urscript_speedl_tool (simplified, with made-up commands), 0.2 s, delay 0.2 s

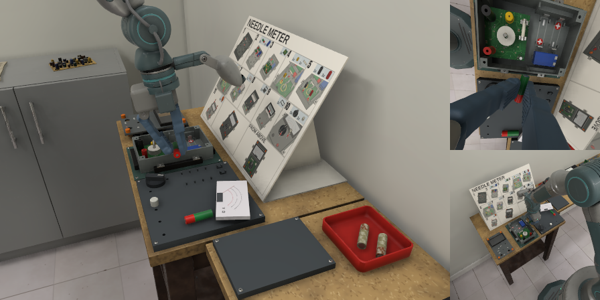R -108 381 667, 15 99 -2, 97 -14 21, 11. Base. Camera 431, -1 50 86, 100 3 0

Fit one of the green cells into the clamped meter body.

speedl(in_tool([0.159, 0.032, 0.017, 0.06, -0.05, -0.23]), a=5)
rq_move(232)
set_base([0.000, 0.000, 0.00])
